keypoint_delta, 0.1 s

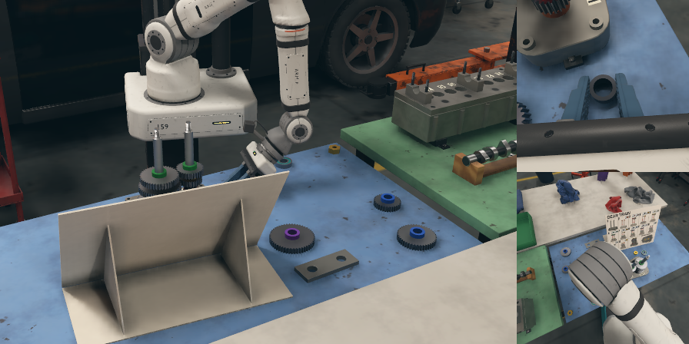R -56 886 1525, -71 67 -20, -27 0 96, 28. Base. Camera 902, 1 48 88, 100 -2 0

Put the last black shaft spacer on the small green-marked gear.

R502481499496498515504499486
